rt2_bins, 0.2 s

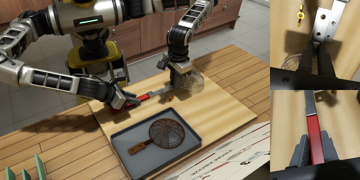R 408 99 892, -16 75 -64, 98 21 1, 23. L 398 264 913, 0 -1 -100, -98 -22 1, 11. Base. Camera 952 -34 1468, -71 18 -69, 29 96 -5

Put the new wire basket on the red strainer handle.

0 128 128 128 128 128 128 254 128 128 128 128 128 128 255 128 128 128
